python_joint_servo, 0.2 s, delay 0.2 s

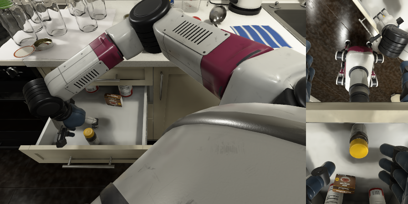R joints 98 19 69 94 -105 -77 30, 565 -93 156, 15 -18 -97, 65 76 -4, 65, tips 0 -42 145, 23 41 147, 0 41 147, -23 41 147. L joints 169 -11 18 85 3 -72 110, 536 58 524, 0 0 -100, 0 -100 0, 126, tips 0 76 145, 23 -74 147, 0 -74 147, -23 -74 147. Torso joints 164. Camera 162 -54 678, 45 -45 -77, -71 -71 0
right.servo_j([1.715, 0.339, 1.211, 1.645, -1.832, -1.351, 0.518])
right.gripper.move(0.065)
right.move_thumb(0.000, -0.042, 0.145)
right.move_index(0.023, 0.041, 0.147)
right.move_middle(0.000, 0.041, 0.147)
right.move_ring(-0.023, 0.041, 0.147)
left.servo_j([2.958, -0.190, 0.323, 1.475, 0.058, -1.257, 1.923])
left.gripper.move(0.126)
left.move_thumb(0.000, 0.076, 0.145)
left.move_index(0.023, -0.074, 0.147)
left.move_middle(0.000, -0.074, 0.147)
left.move_ring(-0.023, -0.074, 0.147)
torso.move(0.164)

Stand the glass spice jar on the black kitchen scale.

right.servo_j([1.705, 0.370, 1.220, 1.627, -1.830, -1.313, 0.551])
right.move_thumb(0.000, -0.042, 0.144)
right.move_index(0.023, 0.041, 0.146)
right.move_middle(0.000, 0.040, 0.147)
left.servo_j([2.957, -0.190, 0.322, 1.474, 0.058, -1.258, 1.923])
